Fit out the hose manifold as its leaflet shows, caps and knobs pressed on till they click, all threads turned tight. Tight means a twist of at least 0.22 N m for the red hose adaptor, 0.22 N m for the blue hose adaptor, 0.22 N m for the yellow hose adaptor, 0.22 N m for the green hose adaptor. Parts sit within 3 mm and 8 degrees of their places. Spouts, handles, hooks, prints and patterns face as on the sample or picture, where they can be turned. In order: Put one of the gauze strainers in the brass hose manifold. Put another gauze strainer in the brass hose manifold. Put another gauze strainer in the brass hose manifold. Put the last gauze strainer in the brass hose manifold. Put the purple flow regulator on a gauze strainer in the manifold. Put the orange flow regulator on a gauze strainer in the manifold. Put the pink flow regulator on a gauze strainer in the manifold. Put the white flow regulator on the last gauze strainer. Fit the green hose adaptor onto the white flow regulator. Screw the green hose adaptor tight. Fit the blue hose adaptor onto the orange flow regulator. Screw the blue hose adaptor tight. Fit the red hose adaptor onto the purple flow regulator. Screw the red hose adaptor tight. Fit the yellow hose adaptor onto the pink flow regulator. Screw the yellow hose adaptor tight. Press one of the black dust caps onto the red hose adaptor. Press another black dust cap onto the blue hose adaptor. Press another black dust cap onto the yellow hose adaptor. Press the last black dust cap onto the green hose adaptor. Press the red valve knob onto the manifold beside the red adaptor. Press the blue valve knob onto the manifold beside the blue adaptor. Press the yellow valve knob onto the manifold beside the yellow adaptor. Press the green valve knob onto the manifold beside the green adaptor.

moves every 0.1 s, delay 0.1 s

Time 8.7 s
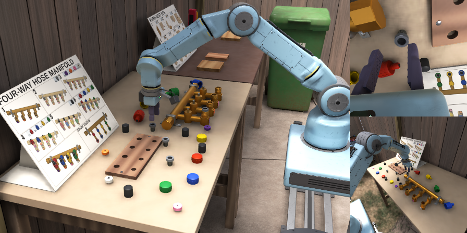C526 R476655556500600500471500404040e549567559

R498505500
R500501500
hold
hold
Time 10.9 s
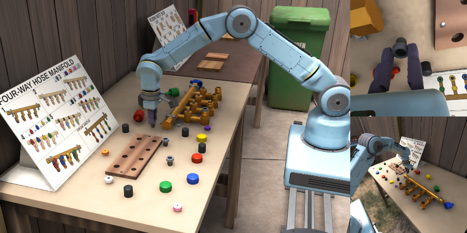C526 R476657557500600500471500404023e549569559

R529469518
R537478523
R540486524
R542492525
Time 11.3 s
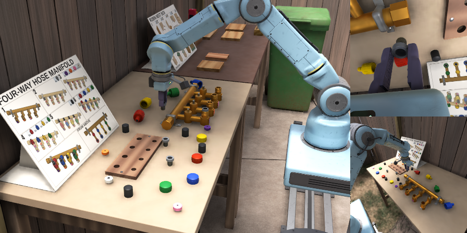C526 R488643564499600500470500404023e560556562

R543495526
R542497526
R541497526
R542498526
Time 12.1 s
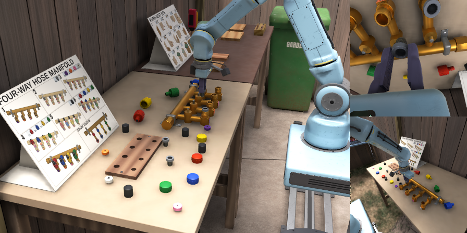C526 R524641587499600500471499404023e585540570

R510512507
R503508502
hold
hold
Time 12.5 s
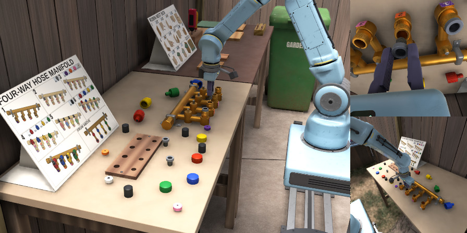C526 R530646590500600500471500404023e587540572

hold
R499504500
R499508500
R499510500
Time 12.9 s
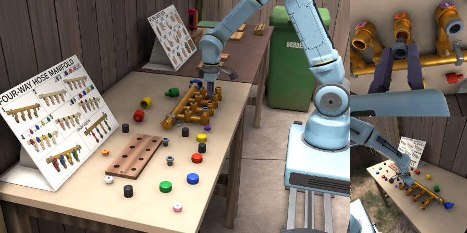C526 R530646590500600500471500404023e586540572

R500510500
R500511500
R500510500
R500509500
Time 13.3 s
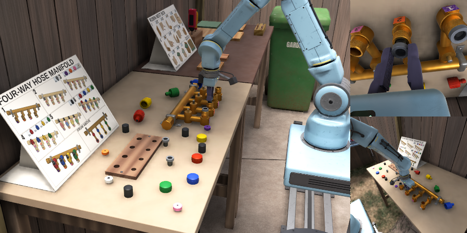C526 R530651590500600500471500404023e584542573

R500507500
R500504500
hold
R500501500
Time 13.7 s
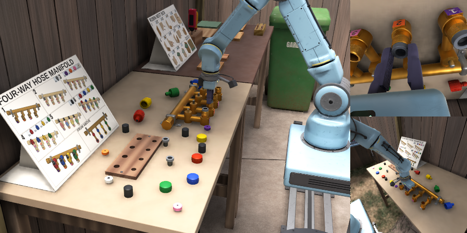C526 R530654590500600500471500404023e582543574

hold
R499501500500500500517
hold
hold
hold
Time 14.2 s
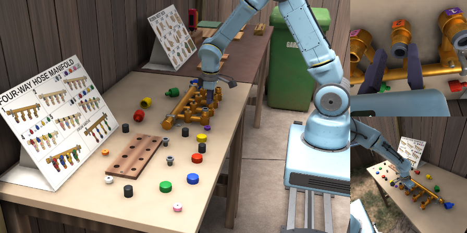C526 R530654590500600500470500404039e582543574

R500499500
R500494498
R498487494
R491481486
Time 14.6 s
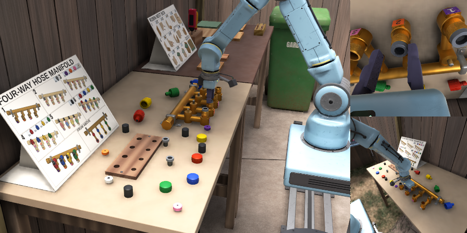C526 R529652590500600500470500404040e582543574

R483479477
R477486467
R473495461
R470501457
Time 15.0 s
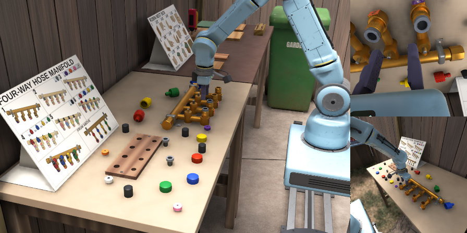C526 R522645578500600500470500404040e583541568

R469503457
R470504457
R470505458
R471505458
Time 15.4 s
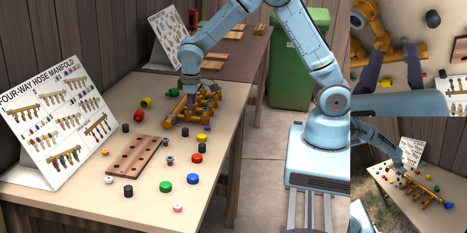C526 R509646559500600500470500404040e574545560

R471506458
R471507458
R471509459e476520483
R473513462e476522484
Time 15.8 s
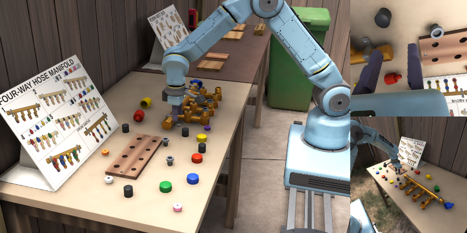C526 R496649541500600500470500404040e564552552

R477517467
R485517479
R493514491
R498508498
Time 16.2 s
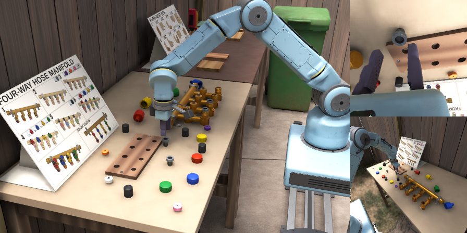C526 R488656529500600500471500404040e555561545

hold
hold
hold
R500505501
R501510502
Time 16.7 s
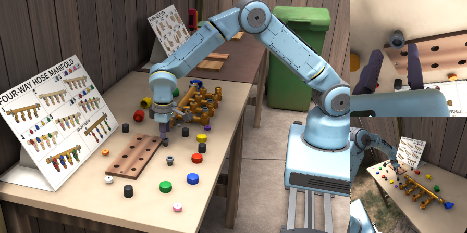C526 R488657529500600500470500404040e554562545

R502513503
R502511503500500500478
R501507502
R500503502
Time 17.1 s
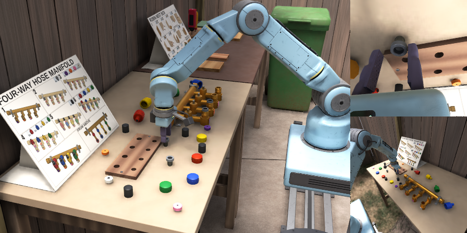C526 R488662530500600500470500404039e552564545

hold
hold
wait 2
R500500500500500500490
hold
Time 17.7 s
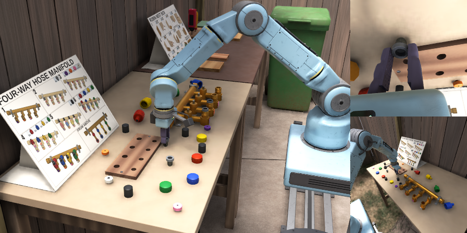C526 R488663530500600500470500404023e552564545

hold
R500493500
R501484501
R503471505
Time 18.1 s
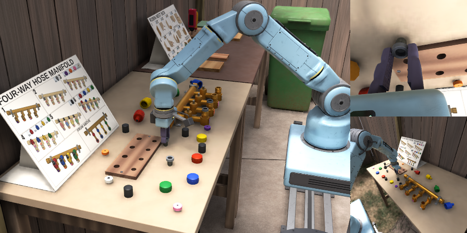C526 R488662530500600500470500404023e552564545

R506463511
R514463522
R520470532
R524478540
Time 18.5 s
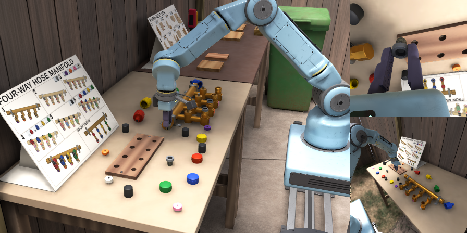C526 R491647535500600500471500404023e560555549

R526485543
R527491545
R527495545
R527497545
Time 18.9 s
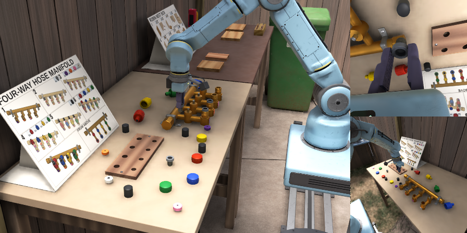C526 R502640554500600500470500404023e571547557

R528497545
R528497545
R527498545
R527498546
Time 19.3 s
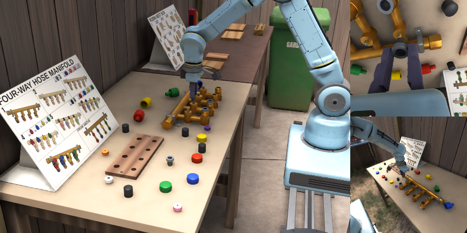C526 R514639574500600500470499404023e580542565

R527499545
R527500545
R528503545
R526509542
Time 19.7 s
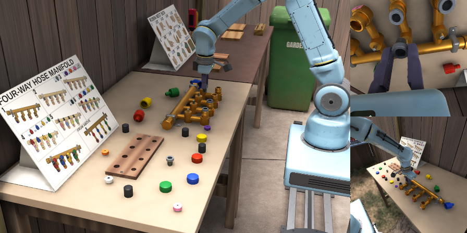C526 R524639591500600499471499404023e587540572

R523514536
R514515523
R506513511
R502508503
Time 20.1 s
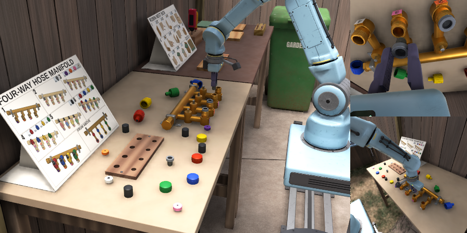C526 R535643608500600499470499404023e589541579

hold
hold
hold
R500504500
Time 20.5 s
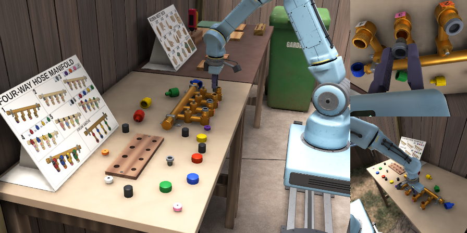C526 R535646609500600499470499404023e589541580

R500508500
R500510500
R500510500
R500510499
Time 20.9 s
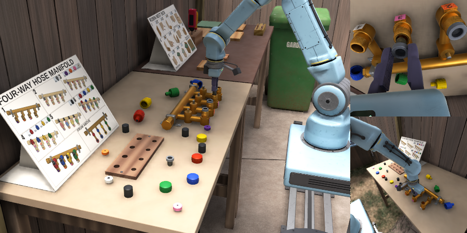C526 R536649609500600499471499404023e587542581

R499510500
R500509500
R500508500
hold
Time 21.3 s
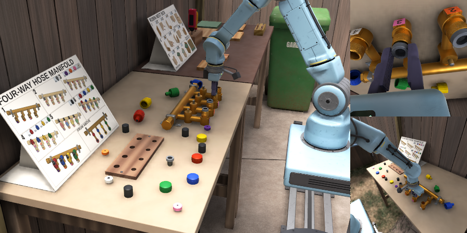C526 R535653609500600499470499404023e585544582

hold
R500501500
hold
R500501500500500500517
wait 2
